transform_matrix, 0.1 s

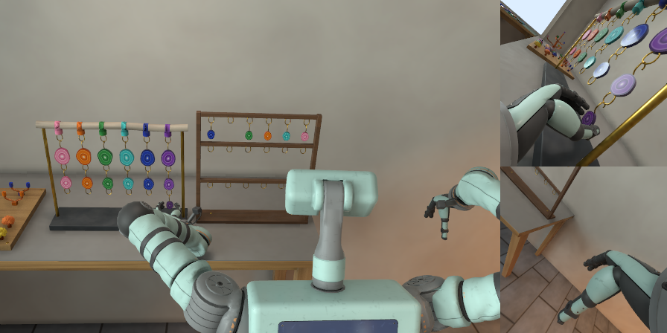R 386 -358 1024, 0 0 -100, 100 0 0, 81, tips 13 -10 103, 18 89 104, 3 90 105. L 716 368 869, 100 -1 0, -1 -100 0, 32, tips 13 -17 105, 18 -61 106, 3 -61 105. Base. Camera -585 250 1707, 88 -9 -47, -8 -100 6
right matrix: 0.001 1.000 -0.002 0.386 1.000 -0.001 0.002 -0.358 0.002 -0.002 -1.000 1.024; gripper: 0.081; thumb: 0.013 -0.010 0.103; index: 0.018 0.089 0.104; middle: 0.003 0.090 0.105
left matrix: 0.002 -0.011 1.000 0.716 0.000 -1.000 -0.011 0.368 1.000 0.000 -0.002 0.869; gripper: 0.032; thumb: 0.013 -0.017 0.105; index: 0.018 -0.061 0.106; middle: 0.003 -0.061 0.105
base: 0.000 0.000 0.000

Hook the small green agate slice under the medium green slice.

right matrix: 0.001 1.000 -0.002 0.386 1.000 -0.001 0.003 -0.358 0.003 -0.002 -1.000 1.024
left matrix: 0.002 -0.011 1.000 0.715 0.000 -1.000 -0.011 0.367 1.000 0.000 -0.002 0.869; gripper: 0.031; index: 0.018 -0.062 0.106
